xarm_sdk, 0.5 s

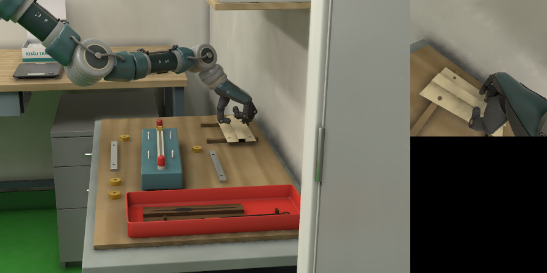R 699 3 39, 0 0 -100, 100 2 0, 17, tips 17 24 106, 17 69 108, 6 43 74, -10 40 66, -21 39 59. Base. Camera 415 -1785 623, 10 94 -32, 99 -11 0
arm.set_servo_cartesian([698.5, 2.8, 38.8, -179.9, 0.1, 90.9])
arm.set_gripper_position(151)
arm.move_thumb(17.0, 24.3, 106.2)
arm.move_index(17.2, 69.4, 107.8)
arm.move_middle(6.2, 43.4, 73.9)
arm.move_ring(-9.5, 39.9, 65.8)
arm.move_little(-20.9, 39.1, 59.1)
base.move(0.0, 0.0, 0.0)

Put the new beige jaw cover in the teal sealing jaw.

arm.set_servo_cartesian([697.4, 4.2, 21.3, -179.9, 0.0, 91.4])
arm.set_gripper_position(148)
arm.move_thumb(16.8, 24.5, 106.0)
arm.move_middle(6.2, 43.4, 73.7)
arm.move_ring(-9.6, 39.9, 65.8)
arm.move_little(-20.6, 39.1, 59.1)
